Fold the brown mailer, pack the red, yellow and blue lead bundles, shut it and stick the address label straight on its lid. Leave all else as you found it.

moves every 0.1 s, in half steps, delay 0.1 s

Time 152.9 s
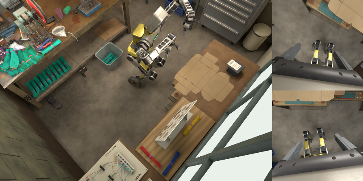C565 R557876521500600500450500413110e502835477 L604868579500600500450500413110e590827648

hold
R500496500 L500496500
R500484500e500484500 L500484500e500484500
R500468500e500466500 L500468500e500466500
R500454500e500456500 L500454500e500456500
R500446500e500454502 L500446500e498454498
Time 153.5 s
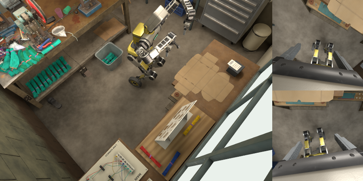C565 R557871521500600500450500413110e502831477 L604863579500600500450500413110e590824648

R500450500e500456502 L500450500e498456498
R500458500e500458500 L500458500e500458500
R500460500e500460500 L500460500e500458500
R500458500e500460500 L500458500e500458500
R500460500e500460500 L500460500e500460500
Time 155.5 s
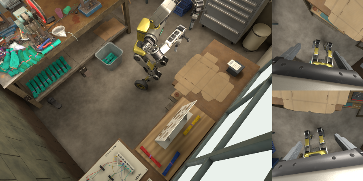C565 R577849519501600500458500409110e522808471 L619841580500600500458500409110e597801648

R502500500 B550502538
B539501530
B524500519
R494498499 L496498497 B509500505
R494498499 B500500490
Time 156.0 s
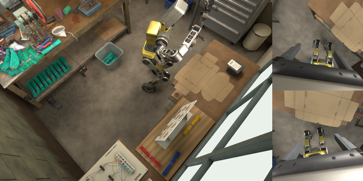C565 R604849518500600500468500405110e558808463 L638842583500600500468500405110e610801649

L496498499 B498500474
B499500459
B500500445
R498500498 L500500498 B501500436
B501500430
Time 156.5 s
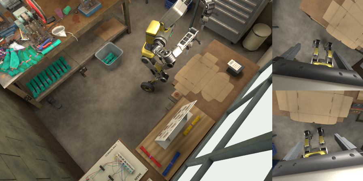C565 R595849510500600500456500410110e546808462 L638841569500600500456500410110e618801640

B500500428
B500500429
B500500435
L500500500 B500500445
B500500457
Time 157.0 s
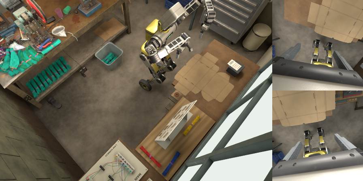C565 R577849497500600500435500424110e517808463 L634841544500600500435500424110e633801616

B500501471
R502500500 L502500502 B500500487
R504500503
hold
R500500500
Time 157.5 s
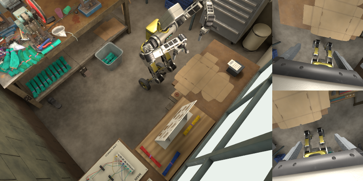C565 R572849494500600500429500429110e507808465 L632841537500600500429500429110e637801608

hold
hold
R521538467500498500484 L530542486500500500484
R542574433500498500469 L563584473500502500469
R555594415500498500500e527546470 L580606465e538540477
R553590415500496500484e528542476 L578600467500502500485e532536474
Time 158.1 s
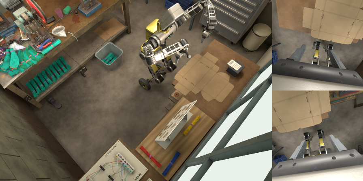C565 R578859485500600500430500428079e510813462 L640853533500600500429500430079e640805606

R549588418e532544478 L573598468e529540470
R551590417500496500485e535546481 L576600467498502500484e533550467
R553592417e539546484 L576600467500502500500e534556465
R553590419498496498484 L575600469500502500484e536568463
R553590417 L576600467e531572458
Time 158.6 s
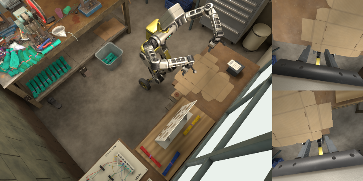C565 R591883464499600501432500426034e519825456 L660879525499600501428500431034e649817597

R553590417498496500485 L576600467498502498485e521564455
R553590417 L576600467498504498500e512558449
R553590419498496498483 L574600466498504500483
R551590419 L573600468
R547588426498498498500 L567598470
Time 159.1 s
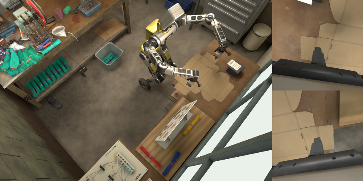C565 R605907442499600500435500424000e533840456 L680906517499600500426499433000e654835584

R534584448 L546590478
R520578475498498500500 L522578489
R507548491 L507546495
L502516498
hold
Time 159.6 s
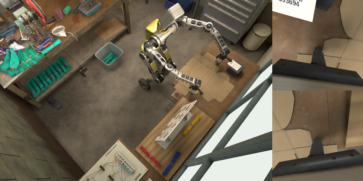C565 R610925433499600500436500423000e546855461 L688925513499600500426499433000e653850573

hold
R509502507 L493502491
R516502513498500498500 L488500484498500498500
R517496511490500488500 L490496486490502488500
R509490507481500477500 L497490495479500479500
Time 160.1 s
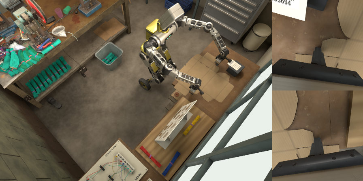C565 R612925433500600498436499423000e547855461 L687925511502600499426500433000e653850573

R507480509478504468500 L495480493471496477500e520470572
R508470511483508463500e433460472 L491470491466492483500
R512466516499512464500e438472479 L488466488464488499500
R515464520517514464500e448490482 L482466487463486515500
R519466523529518468500 L479468481468482526500
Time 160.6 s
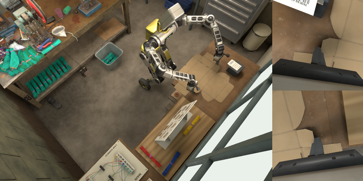C565 R613919435527595486431509428000e531846454 L686919511515595473431491428000e657843589

R524470530532520472500 L471472476471480530500
R536482544527522482500 L459484462480478527500
R550496556519522493500 L449498450491478519500
R556500559506520503500 L445502445503480507500
R552506556494516511500 L447506448511484494500
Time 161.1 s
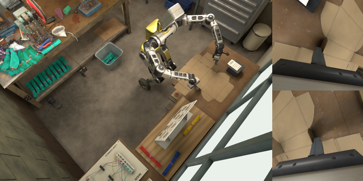C565 R621914444541591498422534447000e528847453 L676914502503591459450466420000e658845593

R545524551485510516500 L452524452516490486500
R537540538481506517500 L463540462519494483500
R523542524481504517500 L477542476519496483500
R514536514484504516500 L488536486516496484500e476498444
R505520507 L495522493510498489500e483496465
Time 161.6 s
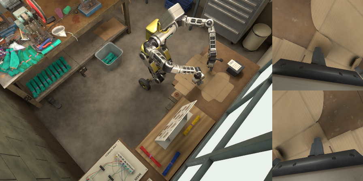C565 R631922455526595482415514450000e547846462 L667922492518595474453485413000e653842574

R503502505497500504500 L496502497505500497500
R503470505503494507500 L496470497505506505500
R497436510506488511500 L491436503511512508500
R456438536508482513500e473450490 L464438541515518508500
R414470564510478518500e449452476 L431470585517522509500
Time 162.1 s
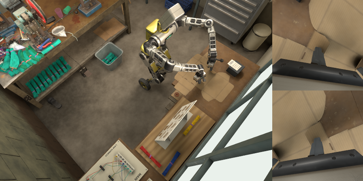C565 R630914457519597483416507446000e550844464 L665914493518597481449493414000e650838570

R382498559509478520500e426466465 L436498616517522509500
R369508537510480516500 L459508629517520511500
R364514516510480514500 L478516636514520512500e526510609
R361518508510480514500 L488518638512520512500e523524619
R360520503512482516500 L492520638512520512500e514534621
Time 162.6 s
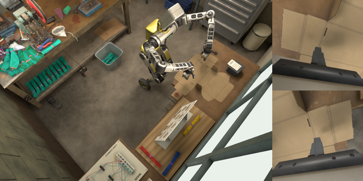C565 R598914467508599493428501431000e531835456 L653914524507599492434499425000e655833592

R368524501510482514500 L493524630513518510500e505544616
R409544501507488509500 L494544592511512508500
R453560501505494505500 L497560550
R482546499 L499546518
R494518499 L501518506
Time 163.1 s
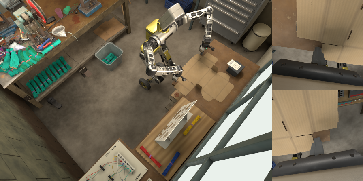C565 R575925468500600500436500423000e511839451 L652925548500600500426500433000e657842615

L500504500500500500500
R498504500500500502500
hold
R500504502
R507504509 L495502495
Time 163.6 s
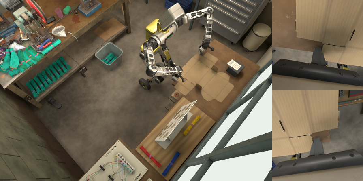C565 R574925468500600500436500423000e511840451 L652925548500600500426500433000e658843615

R512502516498502500500 L491502491498502498500
R512498516490500488500 L491498493490502488500
R507492509481500477500 L495490495479500481500
R507480509480502469500 L493480495469496479500e489516557
R509472509485506465500e452508497 L491472491464492483500e485528562
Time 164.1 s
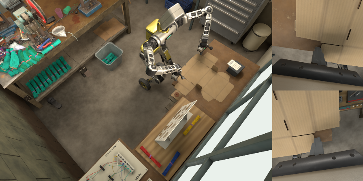C565 R576924470510599490435498424000e510839451 L651924547510599491426501433000e657843617

R512466514499512464500e440520497 L488468488464488499500e480528566
R513466518515516464500 L482466485465484515500
R519468523527518468500 L478466483468482526500
R524472528532520472500 L473472476471480530500
R538484542529522480500 L459484464480478527500
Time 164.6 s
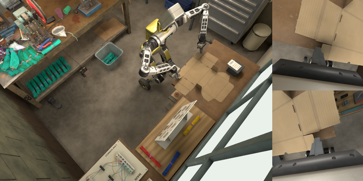C565 R578915473536593493428523435000e495842451 L648915545508593464438477425000e653849633

R549496554520524491500 L449498452491478519500
R554502557506520503500 L445502445501480504500
R551508554492516511500e623478502 L447508446511486494500e531472387
R546528547485510516500 L452528452516492488500e523476370
R537540536481506517500 L465540462519494483500e515488375
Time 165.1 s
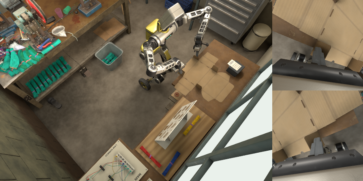C565 R590915486536593493418528450000e511841450 L635915532508593465453472416000e657846619

R522542526481504517500 L475542476517494482500
R514534516484502516500 L486534486515496484500
R507520507491502509500 L493520495509498491500
R504502503497500504500 L496502497504500499500
R504470503505494505500 L496470497505506505500
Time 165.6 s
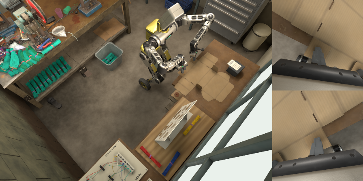C565 R595922491523595479414510451000e535841456 L630922528522595477454490412000e658844594

R504432503507488509512 L497430495509512507500
R501412496501480510500 L498398498
R494418489495474507534 L498394500501500504514
R473448476491470505500 L496422497492482513500e493466531
R454486467486470500510 L491454495483464522532
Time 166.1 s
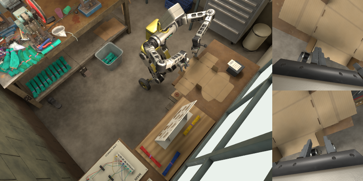C565 R594905489520596482422504437040e530833457 L629902527517597480451490413013e657836598

R466542473475480488500 L489480494477452529500
R488582488469492475500 L487492494475446533518
R502584498476498474500 L489498494473442534500
R504562501483500481460e535540499 L489496492473444534500
R502534498491500491460 L491498495482464524500
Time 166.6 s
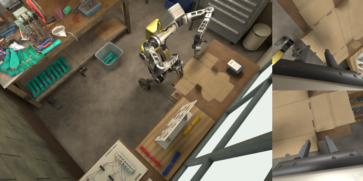C565 R589918485536587466431500428050e527839454 L626897525503593463502463407050e657837608

R502512500497500495460 L496500499493486509500
R500502498500500498489
R500500500500500500500 L500500500
hold
L500500498500498500500
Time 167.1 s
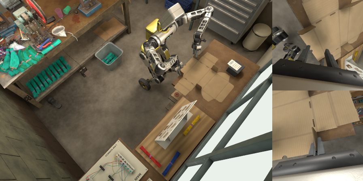C565 R589921485538585463431500428002e529841454 L626897525501591458515458410050e657840612

R500498498509500509500 L491500491496488512500
R503494496519500521500 L481502481491476523500
R505490493531502533500 L476502474488468528500
R507486491542502545500 L474502472487466530500
R512486490551502552500 L474502472487466530500
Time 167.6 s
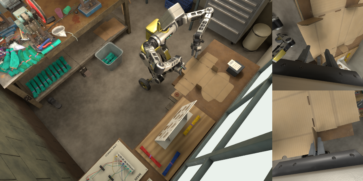C565 R590919484522595478431499428002e527838454 L622897521495587452537457418050e658841611

R514486490556502557500 L476502474487468530500e499506490
R514490490556502557500 L474504472490474525500e503506482
R514494490553502554500 L472506470493480519500e504508472
R512498490549500550500 L467514465496486514500
R512500490544500547500 L462520458
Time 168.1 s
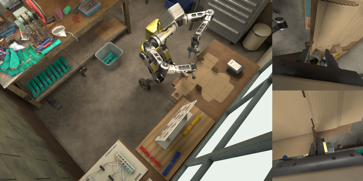C565 R594916480475594525430500428002e537843456 L614899513489581442565462434050e659844606

R507502493531498533500 L463540448
R502502500516498516500 L476566442
L488570448
L493552463498500500460
R498502502502500502500 L497530479498500500460
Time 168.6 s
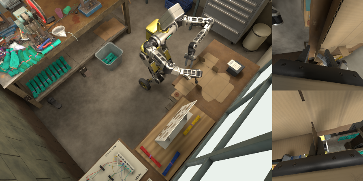C565 R595916479458581540431500428002e549852462 L607912500488581442567463435050e658851588

L499512494498500500460
L500502500500500500489
hold
hold
R500502500500500502522
hold
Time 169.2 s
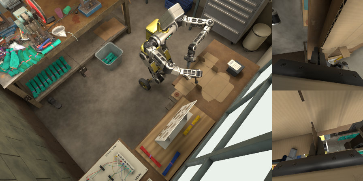C565 R595916479458581540431500428002e549853462 L607914498489580441567462436002e658854585

hold
R500500500502500500500
R505492495497500495500 L500504500505500505500e499488496
R519464479476500474500 L507502493520500517500
R536440465458504459510 L512500488533498533500
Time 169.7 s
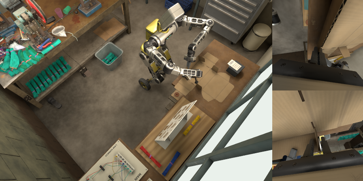C565 R595915479458582540431500428024e549852462 L607914498488580441567463436002e657853585

R543442458455524465500 L515500484541498538500
R545460454462546482514 L512502486537498536500
R546476452473562494500 L507502491523500524500
R547486454478570499515
R545488454480574499500
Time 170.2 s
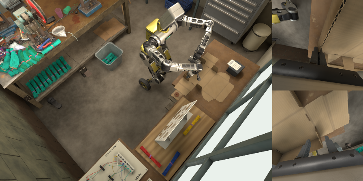C565 R606904468485598514413494452048e543838461 L610913495465587464572501431002e656852580

R545490454482576497514 L498506500
R546490452482576495500 L498516500
R547492454484576496514 L498524502
R545494454487576494500 L498526502
R543508454487574490504
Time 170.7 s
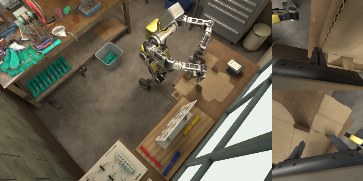C565 R618900456494600505402493520091e551838466 L610913495465587464572500431002e656852580

R543540456486568488500
R538574461488558486500
R526596476491534491500
R510592489497512495500
R497558504e498516498
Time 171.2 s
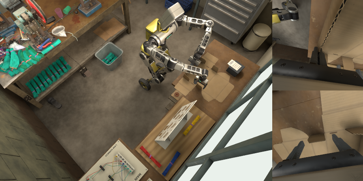C565 R628913446504600495427506569095e558847470 L610913495465586464572500431002e656852580

R486520510
R486494512500500500500
R488482510504500503500
R486472512507500507500
R481464521509498509500
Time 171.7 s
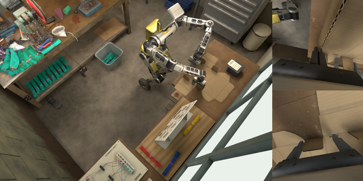C565 R625918448505600495428507569096e555846468 L610913495465586464572500431002e656853580

R476462527509498509500
R471468532509500509500
R464476535510500512500 L500526500
R460484539510498512500
R460492540509498509500
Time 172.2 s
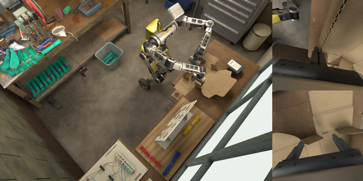C565 R620907453500600500428500570097e551838466 L610913495464586464572501430002e656853580

R460502540
R460512540505500505500
R462520537504500503500
R472522524503498505500
hold
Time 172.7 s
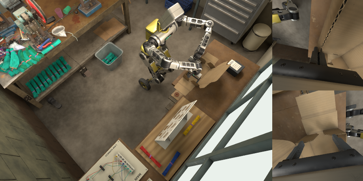C565 R611905462500600500428500570096e542832462 L610913495465586464572500430002e656853580

hold
hold
R489516506503500505500
R482518513502502502497 L500524500
R477522517 L500516500
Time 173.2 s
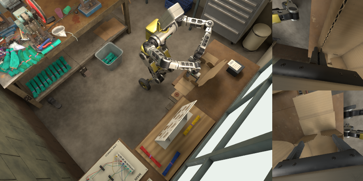C565 R609905464500600500428500569095e540831462 L610913495465586464572500430002e656853580

R481522517502500502487 L500508500504500501527
R488518512 L500506500
R493512507502500502500
hold
R498516502 L502494500
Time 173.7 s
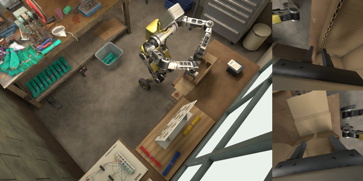C565 R606907467501600500428501570080e537830461 L610914495464587465572502430029e656853580

R498522502 L511470510
R498528502 L523444522500500500496
L541432536499510494500
R498528502500500502491 L555434551498524486489
L571456563498542473500e507468560
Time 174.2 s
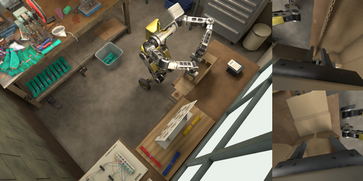C565 R606907467501600500429500570079e538830461 L615904499465587466570500429025e657849586

L580482571497558463492
L584496571496566457500
L589498568496568457495
L599500567500568462500
L610502565505570466500
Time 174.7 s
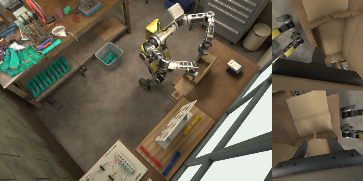C565 R606907467500600500429500570069e538830461 L635897517481595476524481405000e659844601

L616504562508572473500e498502538
L619506558509572477500e498500528
L621508558513570480500e498498516
Re504506501 L621510556515570482500
L612524551515566484500
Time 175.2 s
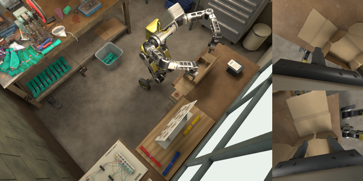C565 R606907467500600500429500570069e538830461 L665898534493599490458488410000e658845611

L596548545512558488500
L564584530509536493500
L532612515
L510610503
L504586501
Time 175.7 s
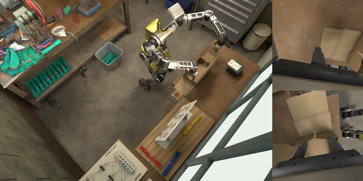C565 R606907467500600500429500570069e538830461 L685914544499600500425500434000e659851610

L500548498
L500518498
L500504498
hold
L498504498
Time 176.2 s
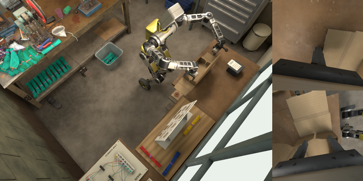C565 R606907467500600500429500570069e538830461 L686925544500600500425500434000e659855609

L493502491
L486502484498500498500
L488496486490500488500
L495488493479500481500
L495474493466500487500
L493462491458500496500
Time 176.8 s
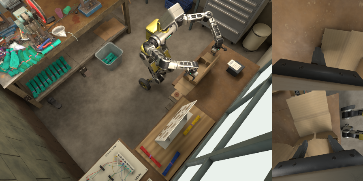C565 R606907467500600500429500570069e538830461 L684924543509599493426502433000e659855614

L488448486455498516500
L484438484455498532500
L479434479455500542500
L476434474459502546500
L469434465467498544500e499496504
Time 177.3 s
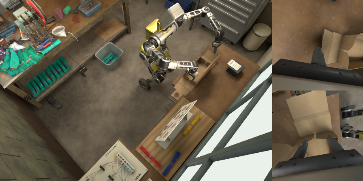C565 R606907467500600500428500570069e538830461 L681910540494589456430464438000e654855629

L462440458478494537510
L459458451488496525509
L459484449496500514538
L459508449
L461528452499500504540
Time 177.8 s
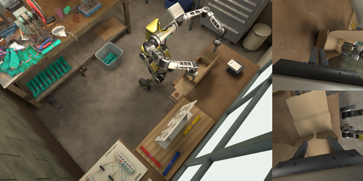C565 R606907467500600500429500570069e538829461 L671897529472575440446436445022e655855627

L461544450495500505531
L457550447493500505521e509514469
L457530447498498500500
L463504450504494486477
L471498453511488465500
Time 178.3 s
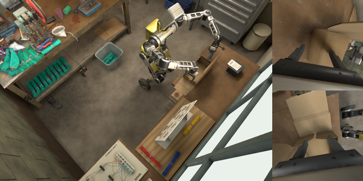C565 R606907467500600500429500570069e538830461 L660906516470573438448433447083e658857619

L480508461518482446493
L488516470524484435500
L499522482527486429500
L504524488527490429500
L505522493526494433497
